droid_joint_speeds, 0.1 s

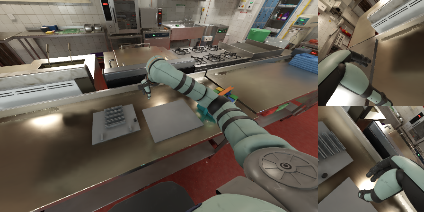R joints 60 43 -33 108 86 -117 86, 528 -142 217, -2 0 -100, 99 14 -2, 30, tips 12 18 105, 18 61 105, 3 61 105. L joints 130 113 -113 111 -133 95 -148, 420 504 335, 0 0 -100, -77 -64 0, 81, tips 13 10 103, 18 -89 104, 3 -90 105. Torso joints 297. Base. Head -22 41. Camera 109 -31 568, 65 -28 -71, -37 -93 3

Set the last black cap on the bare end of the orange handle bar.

[0.26, -0.55, -0.29, -0.43, -0.37, 0.04, 0.13, 0.63, 0.000, 0.000, 0.000, 0.000, 0.000, 0.000, 0.000, 0.000, 0.000, 0.00, 0.00, 0.00, 0.00, 0.00, 0.01, 0.00, 0.00, 0.000, 0.000, 0.000, 0.000, 0.000, 0.000, 0.000, 0.000, 0.000, 0.000, 0.000, 0.000, 0.00, 0.00, 0.00]
